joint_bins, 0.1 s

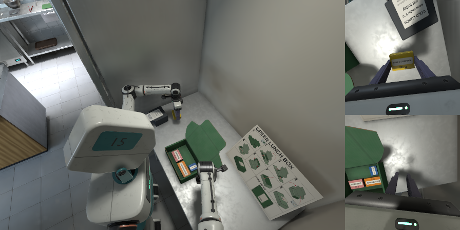R joints 123 15 -114 105 112 -69 80, 417 -30 150, 11 0 -99, 0 -100 0, 29. L joints 108 96 -106 104 88 -92 13, 342 527 86, 1 1 -100, -8 100 1, 78. Torso joints 398. Base. Camera 254 -254 1066, 4 62 -78, 99 -12 -4

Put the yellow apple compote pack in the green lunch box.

128 128 128 128 128 128 128 57 127 125 132 141 131 126 147 152 128 128 128 128
